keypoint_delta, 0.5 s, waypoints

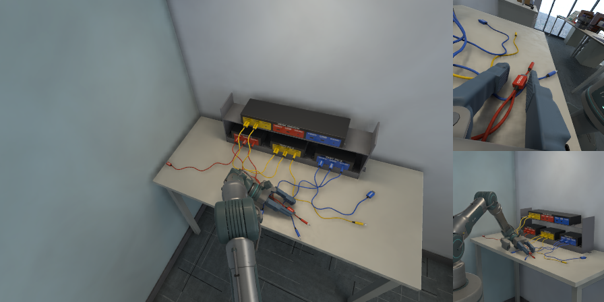R 127 923 421, 82 35 -46, -49 0 -87, 36. Base. Camera 945, -10 77 63, 99 13 0

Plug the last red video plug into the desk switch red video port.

R500502499484499471519499533 B500500500
